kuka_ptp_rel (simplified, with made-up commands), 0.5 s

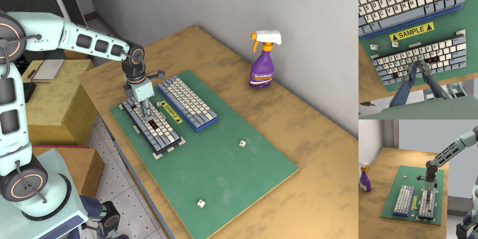R joints -12 18 4 115 -2 47 17, 439 111 1033, 0 0 -100, -1 -100 0, 15. Torso joints 420. Base. Camera 243 -511 1754, 30 56 -77, 83 -55 -8

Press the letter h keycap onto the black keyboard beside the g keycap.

PTP_REL {A1 0.09, A2 -0.18, A3 0.00, A4 0.02, A5 0.05, A6 0.15, A7 -0.14}
GRIP(21.5)
